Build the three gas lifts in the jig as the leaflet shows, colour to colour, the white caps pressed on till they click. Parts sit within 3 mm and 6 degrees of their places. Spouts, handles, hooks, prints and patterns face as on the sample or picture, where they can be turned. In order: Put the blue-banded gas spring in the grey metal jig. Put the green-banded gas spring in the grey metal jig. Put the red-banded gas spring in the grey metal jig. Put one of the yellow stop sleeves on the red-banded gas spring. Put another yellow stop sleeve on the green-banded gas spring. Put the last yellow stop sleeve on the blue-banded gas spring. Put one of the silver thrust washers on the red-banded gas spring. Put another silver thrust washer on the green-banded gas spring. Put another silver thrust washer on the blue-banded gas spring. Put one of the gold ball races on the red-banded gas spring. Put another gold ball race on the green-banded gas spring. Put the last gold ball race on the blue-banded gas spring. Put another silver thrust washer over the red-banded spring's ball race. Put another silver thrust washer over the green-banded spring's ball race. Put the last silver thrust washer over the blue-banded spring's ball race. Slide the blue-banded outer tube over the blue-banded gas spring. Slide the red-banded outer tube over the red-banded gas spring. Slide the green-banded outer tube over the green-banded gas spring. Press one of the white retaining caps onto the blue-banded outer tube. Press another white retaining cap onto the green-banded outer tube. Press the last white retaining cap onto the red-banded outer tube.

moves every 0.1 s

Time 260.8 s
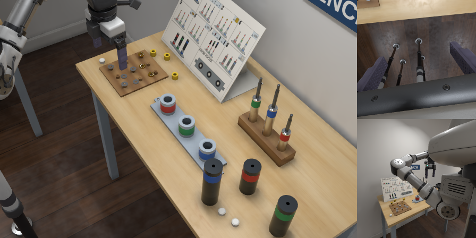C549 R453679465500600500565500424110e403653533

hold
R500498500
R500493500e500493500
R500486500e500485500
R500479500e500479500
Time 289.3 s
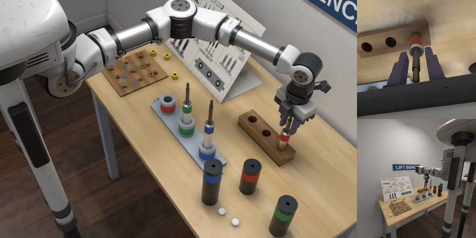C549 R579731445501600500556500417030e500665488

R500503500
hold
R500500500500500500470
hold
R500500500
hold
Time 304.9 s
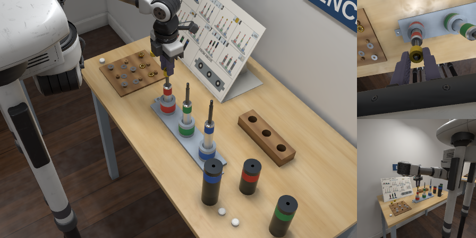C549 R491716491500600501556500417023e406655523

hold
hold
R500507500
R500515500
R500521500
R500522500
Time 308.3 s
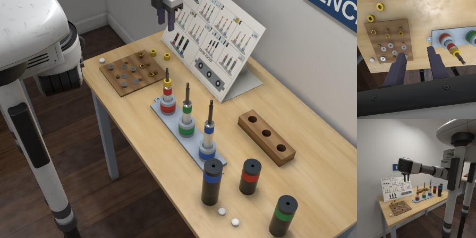C549 R490699526500600500564500424038e400650521

R499501555501494500500
R499502554501494500500
R500506552501494500500
R500513548500494500500
R500526536
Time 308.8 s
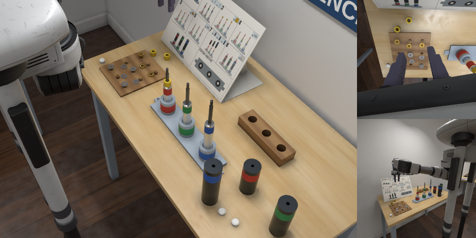C549 R489701556500600500573500432038e405653523

R500537522
R501544510
R501545503
R501546500
R500546499
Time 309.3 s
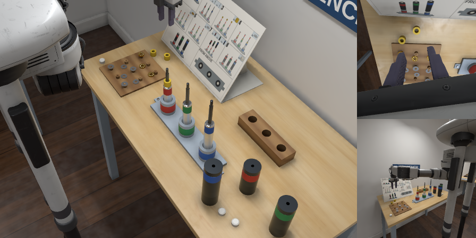C549 R489723562500600500574500433038e407663524

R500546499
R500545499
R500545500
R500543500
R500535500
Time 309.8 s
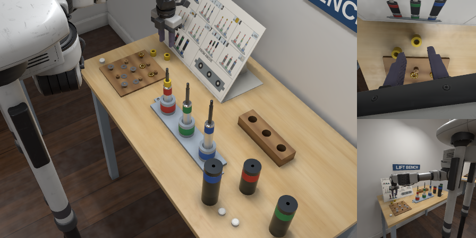C549 R489745562500600500574500432038e408675524

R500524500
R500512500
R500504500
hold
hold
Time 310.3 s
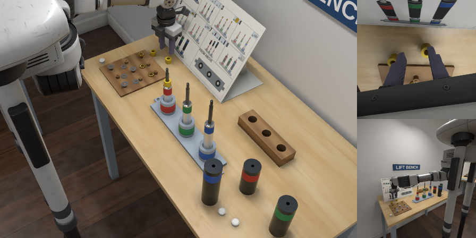C549 R489753562500600500574500432038e409678524

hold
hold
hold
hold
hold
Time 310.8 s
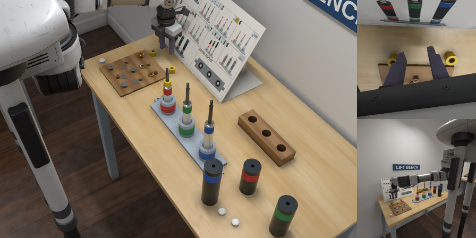C549 R489753562500600500574500433038e408678524

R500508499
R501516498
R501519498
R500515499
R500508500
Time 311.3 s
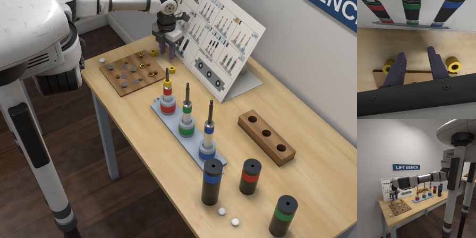C549 R489760561500600500574500433038e409681523

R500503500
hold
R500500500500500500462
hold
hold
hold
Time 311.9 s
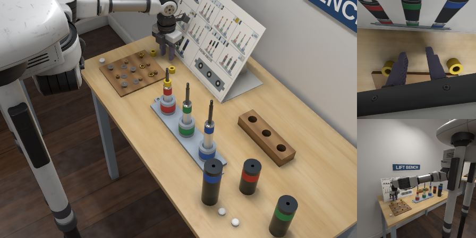C549 R489760562500600500574500433032e409681523

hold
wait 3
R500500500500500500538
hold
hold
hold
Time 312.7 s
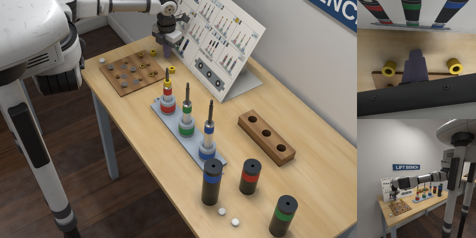C549 R489760562500600500574500433002e409681523

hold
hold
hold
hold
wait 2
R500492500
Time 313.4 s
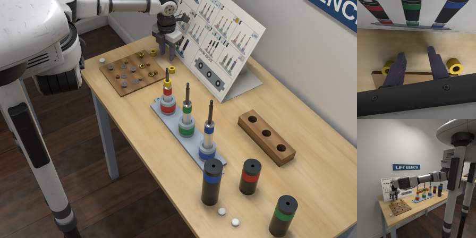C549 R489760562500600500574500433038e409681523

R500485500e497496500
R500481500
R499485500
R499491501
R500497500
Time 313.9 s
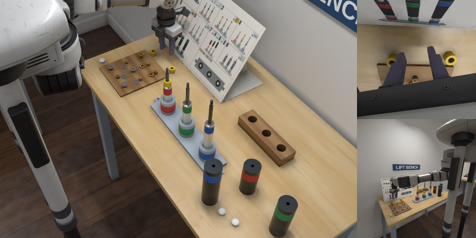C549 R489753562500600500574500433038e408679523

hold
hold
R502500490
R505500479
R508500467
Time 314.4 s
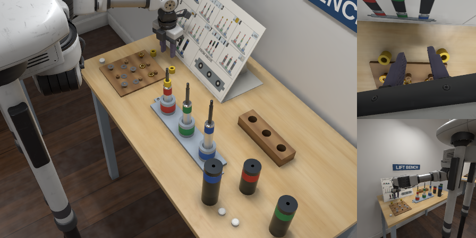C549 R490753557500600500574500433038e408678523

R510500462
R509500466
R506500476
R503500488
hold
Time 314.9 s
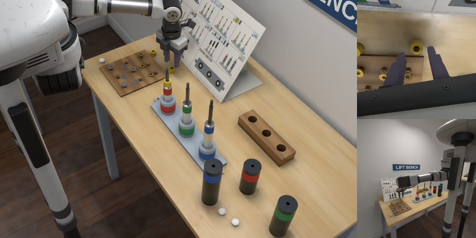C549 R494753543500600501574500433038e407678523

hold
hold
R500509500
R500516500
R500519500
R500515500e501511498
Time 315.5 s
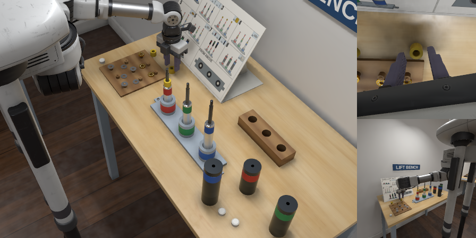C549 R494758543500600500574500433038e408681523

R499509500
hold
hold
R500500500500500500462
hold
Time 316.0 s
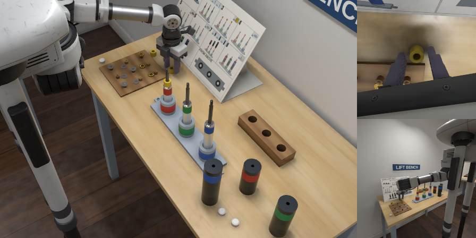C549 R493761543500600500574500433037e408683523

hold
hold
hold
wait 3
R500489498
R498477495
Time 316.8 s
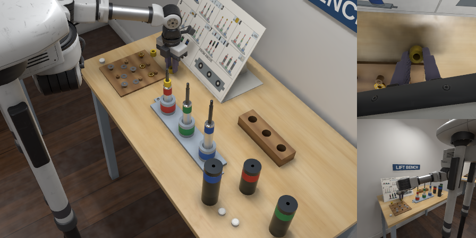C549 R493759543500600500574500433022e407682523

R492467485
R486463474
R482462465
R481462461
R480464458e475486493
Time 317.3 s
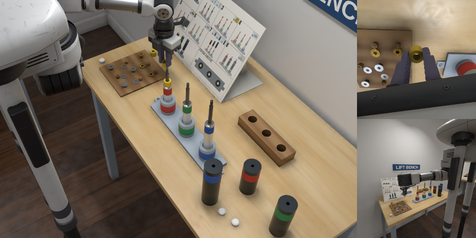C549 R487741529500600501574500433022e397672521

R480465458e479485493
R480466457e481484493
R481467456e483484494
R483466454
R487467454
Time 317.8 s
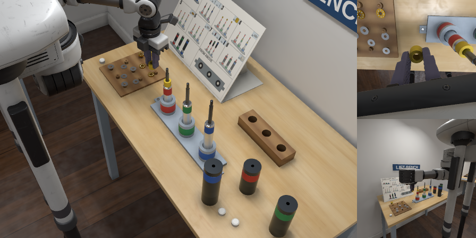C549 R477723506500600501574500433022e387663518

R496467454
R508468455
R522470458
R534473462
R543476467
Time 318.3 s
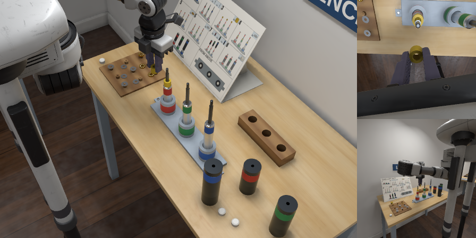C549 R482708486500600501574501433022e402653522

R546480470
R544485473
R540490476
R532495482
R523499487
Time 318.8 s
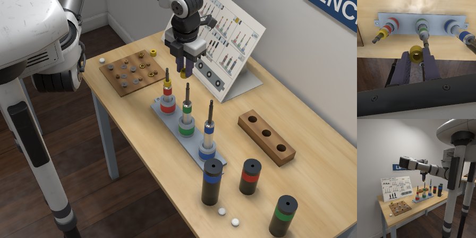C549 R505700471500600500574500433022e432645524

R513500493
hold
hold
hold
hold
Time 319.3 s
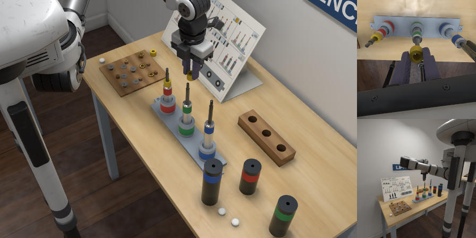C549 R508700469500600500574500433022e436645523

hold
R498501499
R497502497
R497503496
R497503496
R497504497
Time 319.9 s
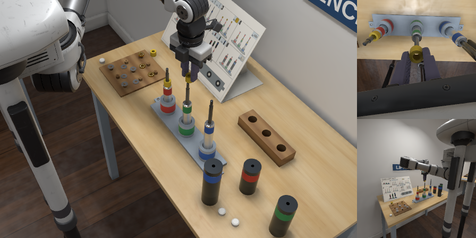C549 R507701468500600500574500433022e436645523

R497504498
R498504498
R499505499
R499506500
R500506500
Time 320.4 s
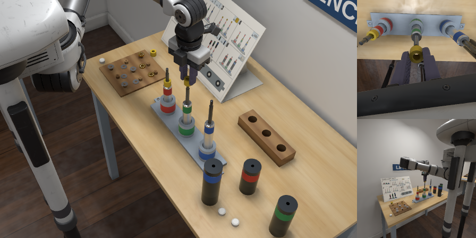C549 R506703467500600500574500432022e436646524

R500505500
R500505500
R500506500
R500506500
R500506500
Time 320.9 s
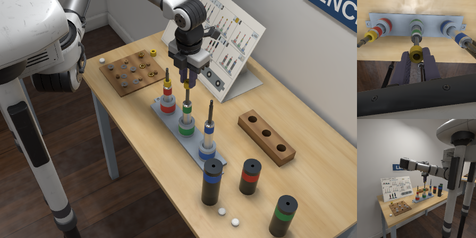C549 R506706467500600500574500433022e436648524

R500505500
R500505500
R500505500
hold
hold
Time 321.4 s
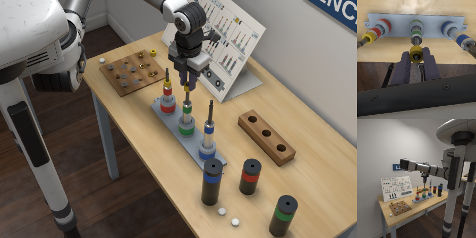C549 R506709467500600500574500433022e436649524

hold
R500509500
R500519500
R500525500
R500526500
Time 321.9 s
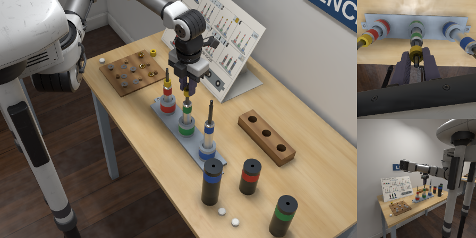C549 R506714467500600500574500433022e437652525

R500523500
R500519499
R500511500
hold
hold
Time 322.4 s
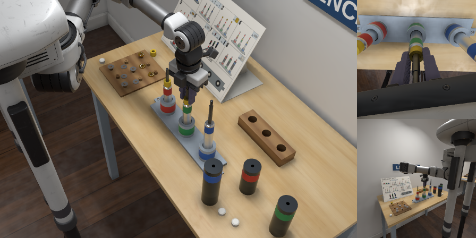C549 R506723467500600500574500432022e437655525

hold
R500501500501500500512
hold
R500501500500500500500
hold
hold
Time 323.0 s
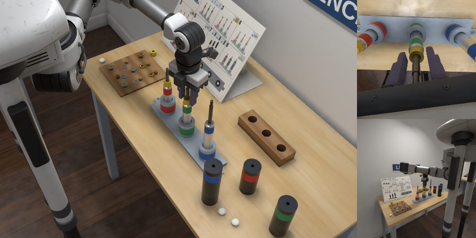C549 R506723467500600500574500432034e437656525

hold
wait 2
R500489500
R500477500
R500465501
R500458501
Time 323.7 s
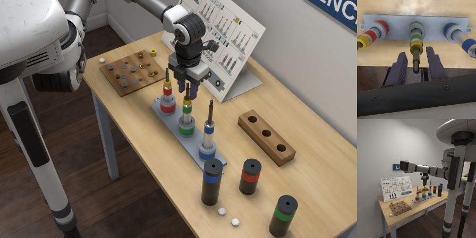C549 R506715467500600500574500432034e437651524

R499455502
R498456505500500500504
R495462516
R492469528
R488482540500499501500
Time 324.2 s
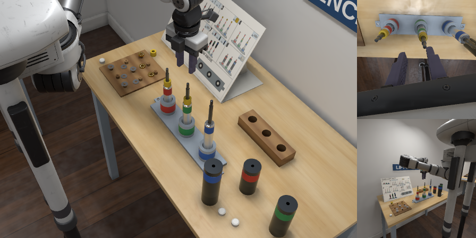C549 R504694473501600500574500433038e429643523

R486492548
R485499553500498500500
R484500554
R484501553
R484500553501499500500
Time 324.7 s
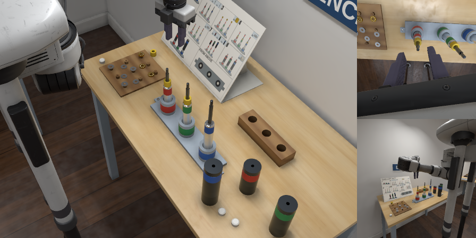C549 R497692497501600500575499434038e410648523

R484500552501498501500e473492492
R484500552501498501500e476487491
R485500553500498500500e480494493
R485500553e486505497
R484500553501498500500e489506498
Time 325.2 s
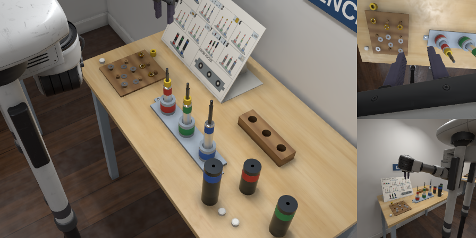C549 R488692528500600500577500436038e398647520

R484500552e494505499
R484500553501499500500e496503499
R485501553500499500500
R485503552500498500500
R486508548
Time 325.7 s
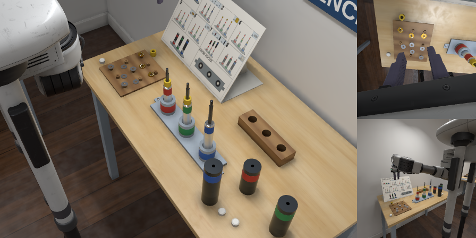C549 R479692555500600500579500439038e397649520

R489520539501499500500
R493532527
R497541514
R500544505
R500546501
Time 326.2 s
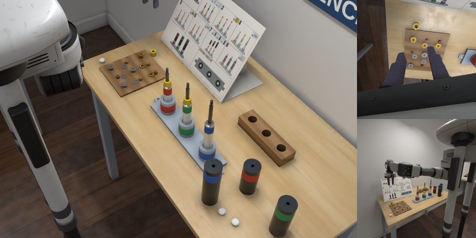C549 R475708568500600500579500439038e398658521

R500546500
R500546499
R500545499
R500545500
R500546500
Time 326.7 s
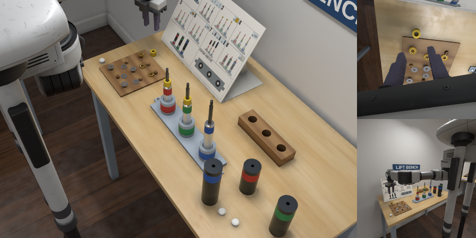C549 R475730567500600500579500439038e397669521

R500546500
R500543500
R500534500
R500524500
R500512500
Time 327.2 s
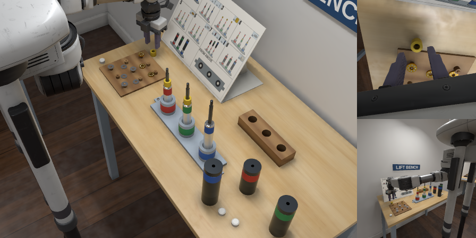C549 R475752568500600500579500439038e399679521

R501504500
hold
hold
R500508500
R500516500
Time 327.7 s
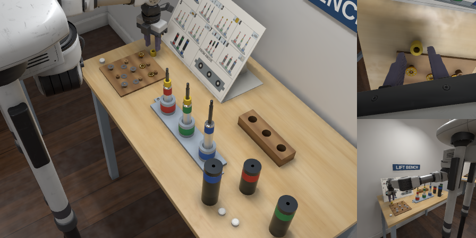C549 R475755568500600500579500439038e399680521

R500519500e502513498
R500515500
R500509500
hold
hold
R500500499500500500462
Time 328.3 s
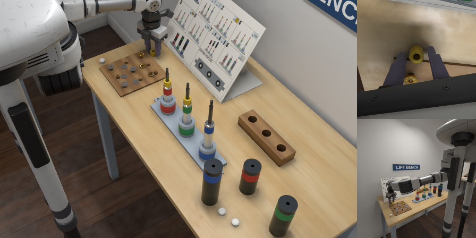C549 R475761568500600501579500439038e400684520

hold
hold
hold
hold
hold
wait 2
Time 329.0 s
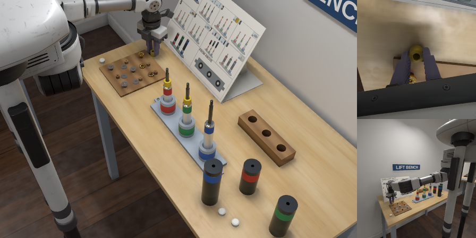C549 R475761568500600501579500439022e400684520

R500490500
R501479497
R505469486
R510466474
R515466463
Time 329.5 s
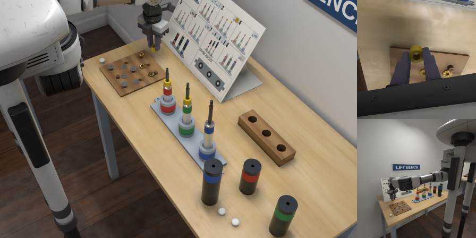C549 R477750562500600501579501439022e397678521

R517468457
R518470455e499488501
R518470454e503489502
R519471453e506488503
R519471453e510487504
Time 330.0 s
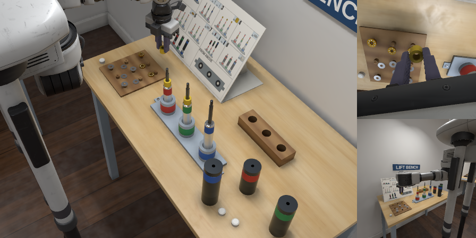C549 R487733539500600501579501439022e398671522

R519472452e515488505
R519472453e518490505
R519473452e521489506
R520472452
R519475452
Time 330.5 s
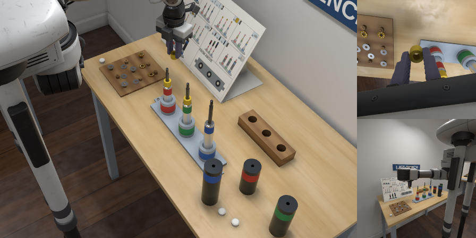C549 R497719514500600501579501439022e407664524

R520474452
R519474452
R519474452
R520475452
R520476451
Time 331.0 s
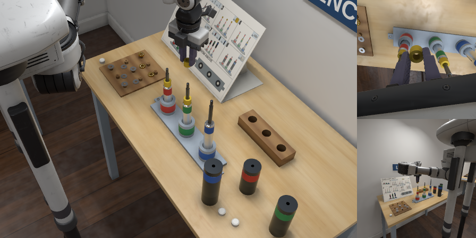C549 R508705489500600501579500439022e426655526

R519477450
R519479450
R519482449
R519484448
R517487449
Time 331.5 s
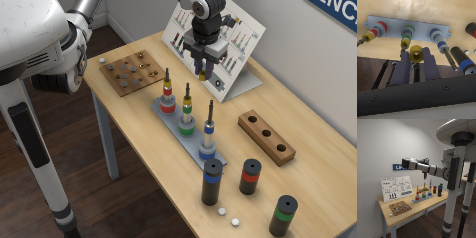C549 R517696465500600501579500439022e450646521

R515491453
R512495463
R509498475
R505499487
hold
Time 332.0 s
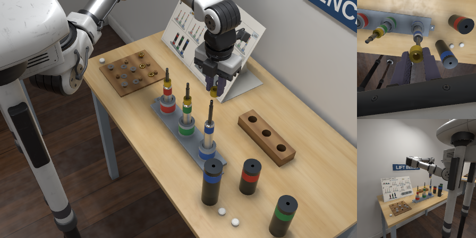C549 R524692445500600500579500439022e465642513

R500500500
hold
hold
R498501499
R497502497
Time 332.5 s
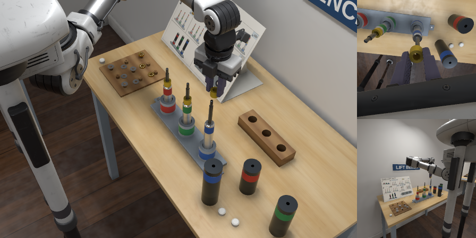C549 R523692445500600500579500439022e465642514

R497503496
R497503496
R497503496
R497504497
R498504498
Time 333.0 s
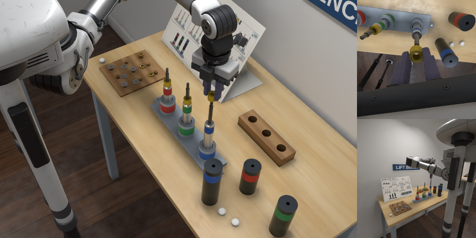C549 R522694443500600500579500439022e466642513

R499505499
R500506499
R500506500
R500506500
R500505500
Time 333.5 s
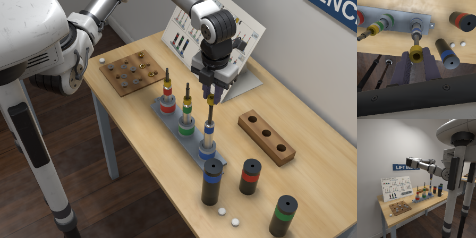C549 R522697442500600500579500439022e466643514

R500505500
R500506500
R500506500
R500506500
R500506500
